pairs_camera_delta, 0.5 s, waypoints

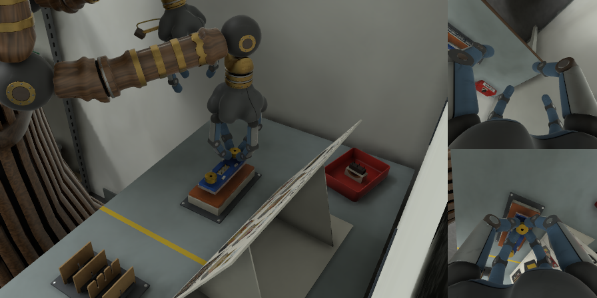R 27 2 996, -2 80 60, 58 50 -65, 21, tips 0 -20 178, 20 0 178, 0 21 178, -21 0 178. L -74 -211 1136, 27 83 49, -81 -9 58, 65, tips 0 42 179, 87 0 179, 0 -42 179, -87 0 179. Base. Camera 1485, 2 -80 -60

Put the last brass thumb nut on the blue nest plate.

R: position x=+0 y=+3 z=+2 rotation rx=-0.7 ry=+7.3 rz=+5.3 grip=-15 thumb thumb_x=+0 thumb_y=+7 thumb_z=-4 index index_x=-11 index_y=+0 index_z=-6 middle middle_x=+0 middle_y=-10 middle_z=-5 ring ring_x=+9 ring_y=-1 ring_z=-4 | L: position x=+1 y=+0 z=-1 grip=+1 index index_x=+0 index_y=+0 index_z=+0 middle middle_x=+0 middle_y=+1 middle_z=+0 ring ring_x=+0 ring_y=+0 ring_z=+0 | base forward=+0 left=+0 turn_left=+0.0
